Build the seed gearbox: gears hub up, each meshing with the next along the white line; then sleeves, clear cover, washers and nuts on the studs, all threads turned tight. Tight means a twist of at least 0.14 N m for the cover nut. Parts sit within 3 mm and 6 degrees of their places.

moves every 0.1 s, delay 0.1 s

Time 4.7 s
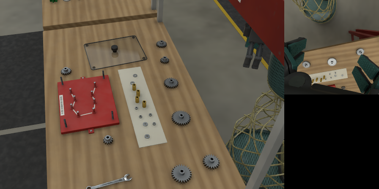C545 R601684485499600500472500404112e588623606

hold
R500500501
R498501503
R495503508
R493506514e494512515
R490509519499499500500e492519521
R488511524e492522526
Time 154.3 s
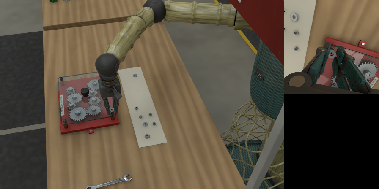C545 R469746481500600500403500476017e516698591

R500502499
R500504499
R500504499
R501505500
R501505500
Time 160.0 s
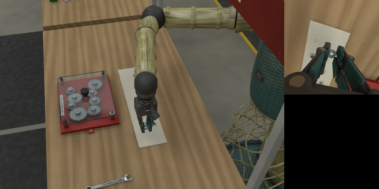C545 R503750463500600500403500477017e515701583

R475492542e507494535
R474498544e509496538
R474500544e510500536
R474499544e511498535
R474501545e512501534
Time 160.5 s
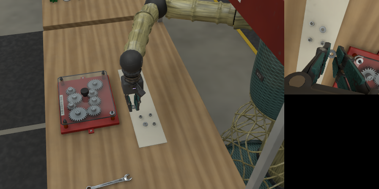C545 R490744485500600499403500476017e519698602

R474500544e512501531
R474500544
R474500544
R474499544
R475500544e512499524
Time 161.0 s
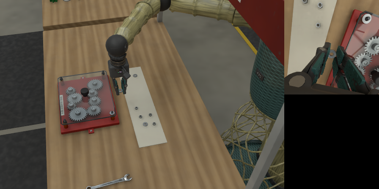C545 R475744510500600500403500477017e526697620

R474500544e512503522
R474500544
R475500543
R477501539
R480502534
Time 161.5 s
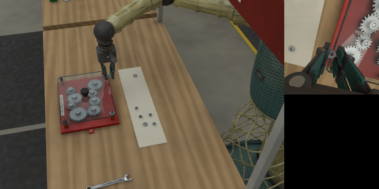C545 R461745535501600500403501476017e533697632

R486504524
R492504514e503505504
R497502505e501506501
Re500502500
hold
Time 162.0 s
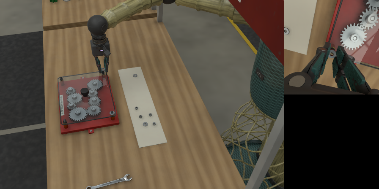C545 R454746547501600500403501477017e535697636

hold
hold
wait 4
R500500498
R500501498
R501503499
